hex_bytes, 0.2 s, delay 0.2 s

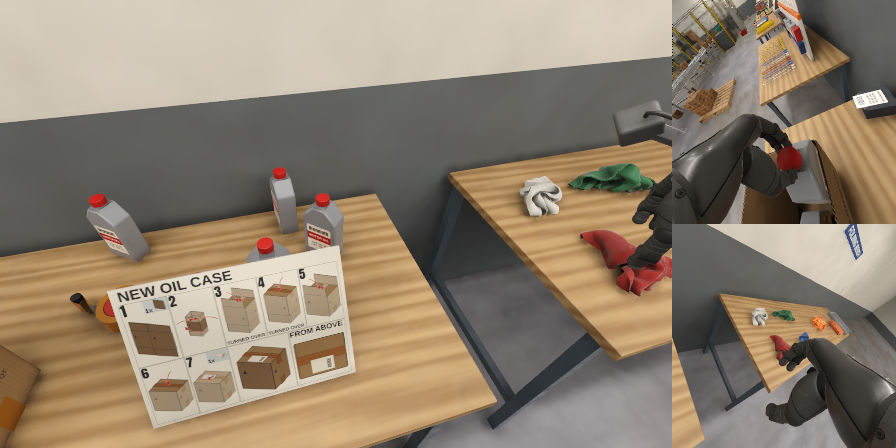R 367 264 255, 9 99 11, 64 -14 75, 58, tips 15 10 125, 24 83 125, 6 83 125, -10 40 66, -22 39 60. L -833 303 214, -6 99 12, 91 1 40, 27, tips 15 -25 124, 24 -68 125, 7 -67 125, -10 -43 56, -22 -42 51. Base. Head 0 43. Camera 1484, 0 69 72, 100 0 0

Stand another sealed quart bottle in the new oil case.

80080080080080080063E8008008008008008008008008008008008008008008007B3806A36800800800DFD800800800800800800800800800800800800800800800800800800800800
